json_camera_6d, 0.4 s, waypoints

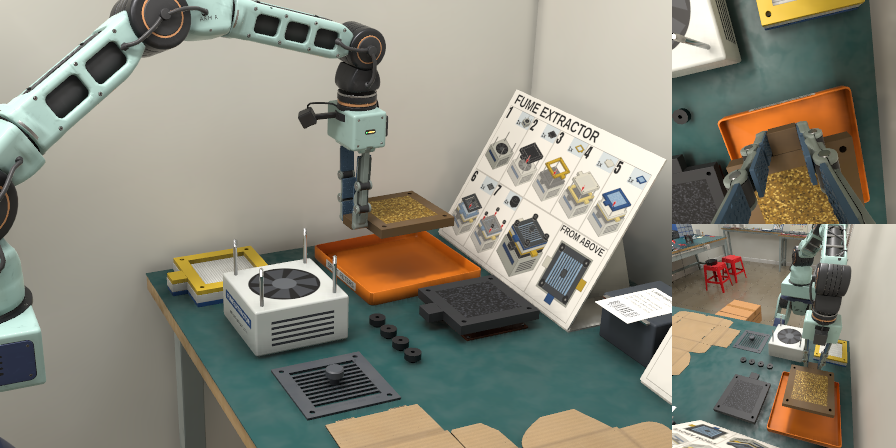R 30 -21 1828, -2 93 38, -45 -35 82, 31. Base. Camera 806, 1 -92 -38
{"arm": {"position": [0.030, -0.021, 1.828], "rotation": [-0.893, 0.153, -0.423, -0.449, -0.346, 0.824], "gripper": 0.031}, "base": [0.000, 0.000, 0.000]}

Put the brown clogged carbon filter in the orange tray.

{"arm": {"position": [0.036, 0.031, 1.857], "rotation": [-0.889, 0.168, -0.425, -0.457, -0.348, 0.819], "gripper": 0.020}, "base": [0.000, 0.000, 0.000]}
